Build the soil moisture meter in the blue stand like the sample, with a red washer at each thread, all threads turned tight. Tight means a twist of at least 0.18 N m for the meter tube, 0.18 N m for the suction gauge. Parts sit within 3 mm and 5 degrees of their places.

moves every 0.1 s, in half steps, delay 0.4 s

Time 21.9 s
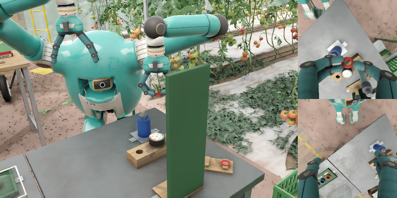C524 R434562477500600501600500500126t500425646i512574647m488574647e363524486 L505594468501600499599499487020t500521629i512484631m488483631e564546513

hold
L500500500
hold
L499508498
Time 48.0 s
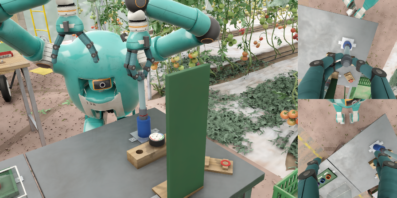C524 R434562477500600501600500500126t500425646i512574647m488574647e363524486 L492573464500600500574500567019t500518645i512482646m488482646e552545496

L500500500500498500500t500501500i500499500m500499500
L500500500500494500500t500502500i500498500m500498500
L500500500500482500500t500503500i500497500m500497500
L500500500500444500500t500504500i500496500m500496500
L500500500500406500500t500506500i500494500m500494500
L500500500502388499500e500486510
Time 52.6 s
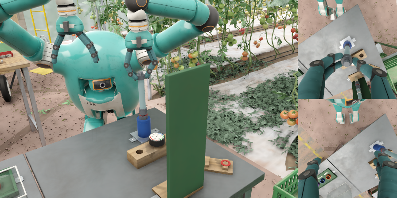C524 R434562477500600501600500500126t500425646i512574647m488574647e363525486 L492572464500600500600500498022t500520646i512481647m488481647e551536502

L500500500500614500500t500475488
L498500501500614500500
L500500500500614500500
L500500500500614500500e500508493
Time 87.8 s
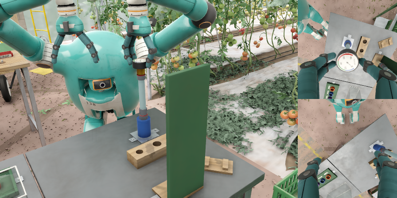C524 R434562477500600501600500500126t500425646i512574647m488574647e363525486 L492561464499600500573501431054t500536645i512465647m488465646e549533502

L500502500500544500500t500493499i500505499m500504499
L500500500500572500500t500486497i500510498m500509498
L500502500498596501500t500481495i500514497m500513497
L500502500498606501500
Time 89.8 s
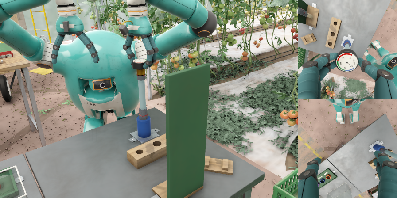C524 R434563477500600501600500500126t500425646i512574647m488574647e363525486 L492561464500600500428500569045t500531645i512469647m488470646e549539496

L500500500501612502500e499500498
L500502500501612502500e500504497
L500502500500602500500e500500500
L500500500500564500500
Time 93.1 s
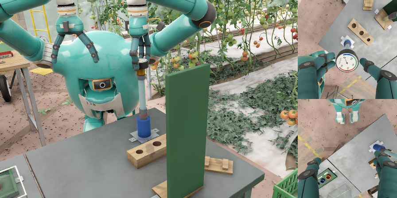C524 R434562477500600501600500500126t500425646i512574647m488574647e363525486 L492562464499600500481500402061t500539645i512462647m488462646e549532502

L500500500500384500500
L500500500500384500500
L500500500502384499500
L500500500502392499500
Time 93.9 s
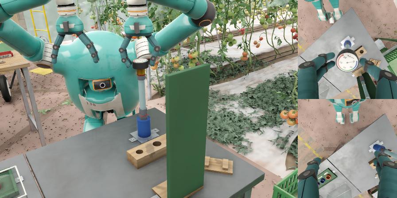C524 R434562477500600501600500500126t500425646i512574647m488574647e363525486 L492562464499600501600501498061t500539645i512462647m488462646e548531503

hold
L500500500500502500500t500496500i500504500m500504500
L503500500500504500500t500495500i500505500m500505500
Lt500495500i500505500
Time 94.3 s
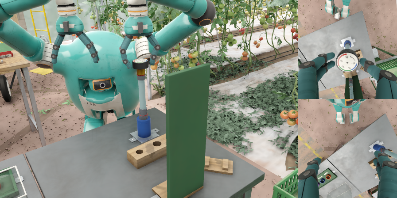C524 R434562477500600501600500500126t500425646i512574647m488574647e363525486 L492562464499600500598501519061t500539645i512462647m488462646e548530504

L500500500500504500500t500495500i500505500m500505500
L500500500500508500500t500495500i500505500m500505500
L500500500500512500500t500495500i500505500m500505500
L500500500500526500500t500499500i500501500m500501500
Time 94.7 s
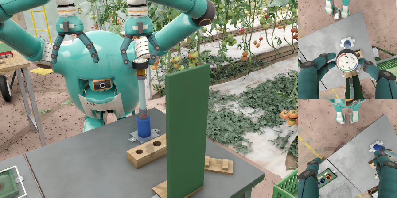C524 R434562477500600501600500500126t500425646i512574647m488574647e363525486 L492562464499600500599501517054t500536646i512465647m488465646e549531504

L500500500500544500500t500491498i500507499m500506499
L500500500500572500500t500482495i500513497m500512497
L500500500498598501500t500477493i500518496m500517496e502508493
L500500500498610501500i500517495
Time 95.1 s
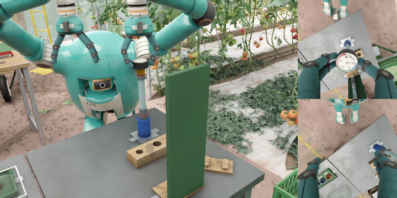C524 R434562477500600501600500500126t500425646i512574647m488574647e363525486 L492562464499600500600501509048t500533646i512468647m488468647e549531504

L498500501498612501500t500478493i500519495m500518496
L500500500500612500500e500510490
L500500500500612500500
L500500500500612500500
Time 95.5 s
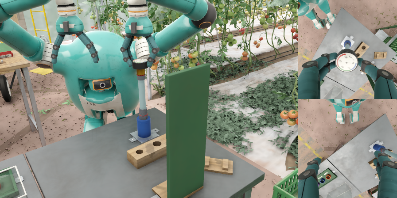C524 R434562477500600501600500500126t500425646i512574647m488574647e363525486 L492562464499600500588501452045t500531645i512469647m488469646e549533502

L500500500498612501500
L500500500498612501500e500510493
L498500501500612500500
L498500501500612500500
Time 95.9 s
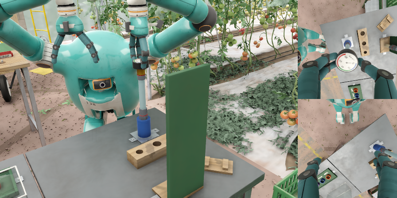C524 R434562477500600501600500500126t500425646i512574647m488574647e363524486 L492562464499600500522500403045t500531645i512469647m488469646e549535500

L500500500498612501500e500512490
L502500499498612501500e499504496
L500500500500612500500e500500500
L500500500500610500500e500500500
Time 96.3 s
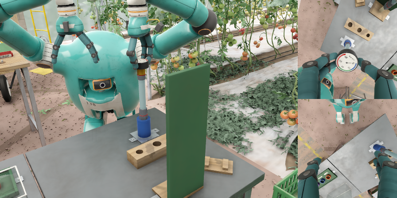C524 R434562477500600501600500500126t500425646i512574647m488574647e363525486 L492562465500600500443500418045t500531645i512469647m488469646e549538498

L500500500500608503500e500500500
L500500500500596503500
L500500500498582501500e500500500
L498500501500564500500
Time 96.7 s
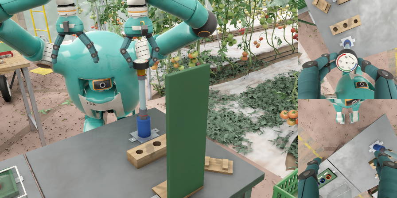C524 R434562477500600501600500500126t500425646i512574647m488574647e363525486 L492562464500600500401500488045t500531645i512469647m488469646e549539496

L498500501500550500500e500500500
L500500500501546502500
L500500500501546502500e502498503
L500500500501546502500
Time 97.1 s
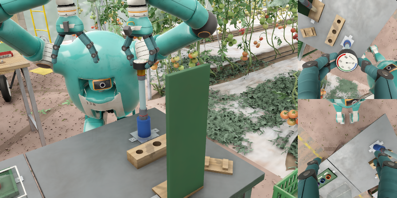C524 R434562477500600501600500500126t500425646i512574647m488574647e363525486 L492562464500600500415500553045t500531645i512469647m488469646e549540496

L500500500498542501500
L500500500500532500500e501500502
L500500500501522502500
L500500500500496500500
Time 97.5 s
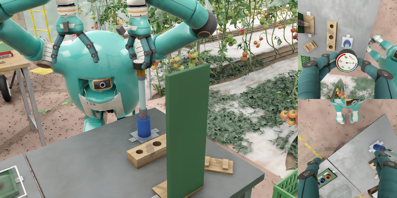C524 R434562477500600501600500500126t500425646i512574647m488574647e363524486 L492562464500600500438500578045t500531645i512469647m488470646e549540496

hold
hold
hold
hold
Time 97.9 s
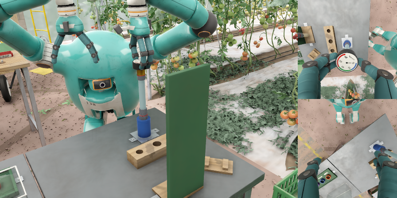C524 R434563477500600501600500500126t500425646i512574647m488574647e363525486 L492562464500600500454500589045t500531645i512469647m488470646e549540496

Lt500484496i500513497m500512497
Lt500495499i500504499m500504499
Lt500501500i500499500m500499500
Lt500502500i500498500m500498500
Lt500503500i500497500m500497500
Lt500504500i500496500m500496500
Lt500512500i500489500m500488500
Lt500510500m500490500
Li500493500
hold
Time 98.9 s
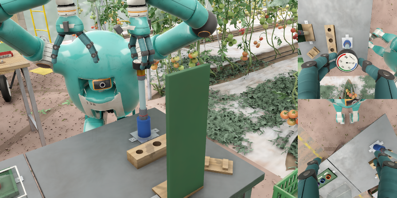C524 R434562477500600501600500500126t500425646i512574647m488574647e363524486 L492562464500600500450500587050t500534645i512467647m488467646e549539496

hold
L500498500
L500494500498500501500
L500484500498500504500
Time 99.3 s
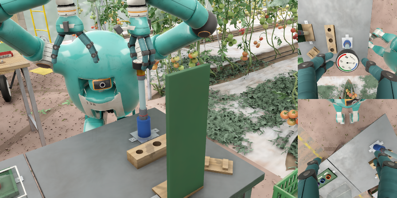C524 R434562477500600501600500500126t500425646i512574647m488574647e363524486 L492562464500600500450500587070t500544645i512457647m488457647e549539496

L503474500496500508500
L505468504493500513500
L513466507491498517500
L535466519489500521500
L555470529487500523500
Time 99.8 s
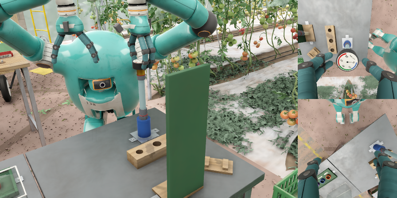C524 R434562477500600501600500500126t500425646i512574647m488574647e363524486 L492560464499600499450500587072t500545645i512456647m488457646e549539496

L573478540489500521500e564524580
L582484545489500519500e562530588
L578492543491500514500e552534581
L566498537496500511500e537528568
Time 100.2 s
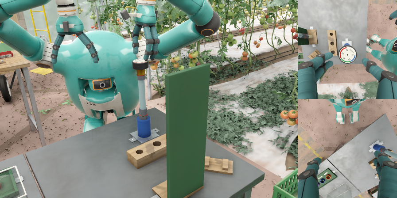C524 R434562477500600501600500500126t500425646i512574647m488574647e363524486 L495553466486599492450500587072t500545645i512456647m488457646e554540502

L539498521
L512498506498500501500
L499500498
hold
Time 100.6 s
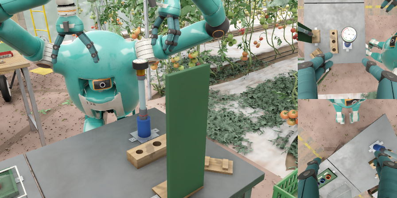C524 R434562478500600501600500500126t500425646i512574647m488574647e363524486 L511550475472595483450500587072t500545645i512456647m488457646e567546520

hold
hold
hold
hold
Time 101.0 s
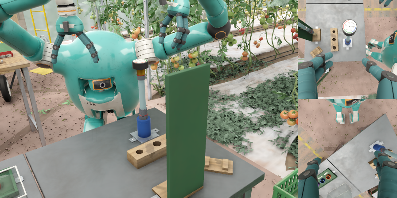C524 R434562477500600501600500500126t500425646i512574647m488574647e363525486 L516549478470594482450500586072t500545645i512456647m488457646e569548526

hold
hold
hold
hold
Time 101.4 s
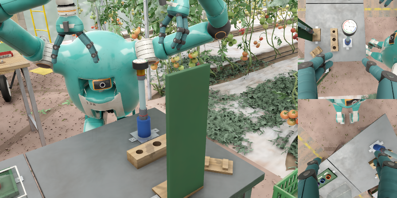C524 R434562477500600501600500500126t500425646i512574647m488574647e363525486 L516549478470594482450500586072t500545645i512456647m488457646e569548525

hold
hold
hold
hold
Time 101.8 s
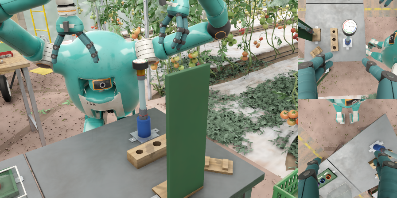C524 R434562477500600501600500500126t500425646i512574647m488574647e363525486 L516549478470594482450500586072t500545645i512456647m488457646e569548525

done
